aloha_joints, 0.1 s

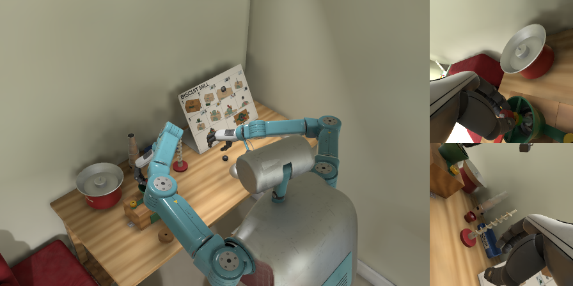R joints 97 67 -86 117 48 -38 28, 611 -242 142, 44 0 -90, 74 57 36, 39, tips 15 20 124, 21 74 126, 4 73 125. L joints 117 1 -99 56 73 -110 101, 634 111 177, -16 10 -98, -55 -84 1, 12, tips 16 -31 124, 21 -58 125, 4 -59 125. Torso joints 173. Base. Camera -279 704 1290, 52 -55 -66, -71 -70 2
[2.041, 0.026, -1.736, 0.977, 1.266, -1.920, 1.761, 0.13, 0.016, -0.031, 0.124, 0.021, -0.058, 0.125, 0.004, -0.059, 0.125, 1.699, 1.172, -1.499, 2.037, 0.846, -0.663, 0.494, 0.40, 0.015, 0.020, 0.124, 0.021, 0.074, 0.126, 0.004, 0.073, 0.125, 0.173, 0.000, 0.000, 0.000]

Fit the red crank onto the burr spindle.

[2.069, 0.081, -1.767, 1.100, 1.274, -1.846, 1.708, 0.00, 0.018, -0.050, 0.117, 0.020, -0.048, 0.122, 0.004, -0.052, 0.122, 1.701, 1.172, -1.499, 2.037, 0.847, -0.665, 0.493, 0.41, 0.015, 0.020, 0.124, 0.021, 0.074, 0.126, 0.004, 0.073, 0.125, 0.172, 0.000, 0.000, 0.000]
